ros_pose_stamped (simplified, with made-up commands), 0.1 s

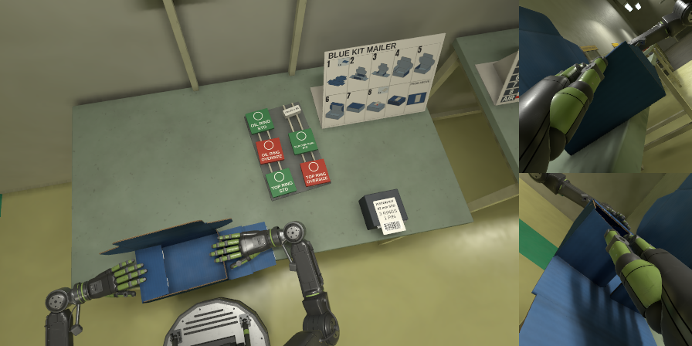R 380 -213 802, 1 55 -83, -3 83 55, 30, tips 55 104 74, 27 144 97, 4 154 102, -19 143 99, -40 126 81. L 363 132 806, 9 -72 -69, -6 69 -72, 29, tips 56 -104 75, 27 -141 100, 4 -153 102, -17 -142 101, -40 -122 85. Base. Camera 252 -264 1945, 33 -7 -94, -21 -98 0
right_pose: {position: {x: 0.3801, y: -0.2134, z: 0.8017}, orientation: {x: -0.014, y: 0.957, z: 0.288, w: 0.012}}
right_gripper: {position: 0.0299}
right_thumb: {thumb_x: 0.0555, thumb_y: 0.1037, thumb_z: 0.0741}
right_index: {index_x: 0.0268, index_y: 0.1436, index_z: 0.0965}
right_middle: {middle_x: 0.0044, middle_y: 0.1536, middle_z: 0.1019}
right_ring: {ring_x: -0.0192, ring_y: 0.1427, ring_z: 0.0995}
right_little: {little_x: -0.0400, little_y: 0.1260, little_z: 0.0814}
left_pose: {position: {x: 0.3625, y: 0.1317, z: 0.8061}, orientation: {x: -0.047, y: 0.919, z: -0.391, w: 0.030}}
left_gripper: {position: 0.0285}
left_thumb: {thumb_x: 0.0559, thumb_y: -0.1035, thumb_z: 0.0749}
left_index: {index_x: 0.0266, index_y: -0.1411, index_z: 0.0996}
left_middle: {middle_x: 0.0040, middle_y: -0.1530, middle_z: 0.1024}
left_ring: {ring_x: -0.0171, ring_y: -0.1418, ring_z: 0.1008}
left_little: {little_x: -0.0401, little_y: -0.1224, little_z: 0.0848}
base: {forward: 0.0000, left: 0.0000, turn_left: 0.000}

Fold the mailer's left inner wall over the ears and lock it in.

right_pose: {position: {x: 0.3796, y: -0.2107, z: 0.7954}, orientation: {x: -0.008, y: 0.960, z: 0.280, w: -0.006}}
right_gripper: {position: 0.0296}
right_thumb: {thumb_x: 0.0555, thumb_y: 0.1036, thumb_z: 0.0741}
right_index: {index_x: 0.0271, index_y: 0.1430, index_z: 0.0969}
right_middle: {middle_x: 0.0052, middle_y: 0.1531, middle_z: 0.1026}
right_ring: {ring_x: -0.0190, ring_y: 0.1428, ring_z: 0.1003}
right_little: {little_x: -0.0402, little_y: 0.1146, little_z: 0.0935}
left_pose: {position: {x: 0.3625, y: 0.1354, z: 0.7874}, orientation: {x: -0.054, y: 0.931, z: -0.361, w: 0.024}}
left_gripper: {position: 0.0164}
left_thumb: {thumb_x: 0.0559, thumb_y: -0.1043, thumb_z: 0.0741}
left_index: {index_x: 0.0246, index_y: -0.1314, index_z: 0.1087}
left_middle: {middle_x: 0.0040, middle_y: -0.1537, middle_z: 0.1017}
left_ring: {ring_x: -0.0171, ring_y: -0.1418, ring_z: 0.1013}
left_little: {little_x: -0.0402, little_y: -0.1224, little_z: 0.0848}
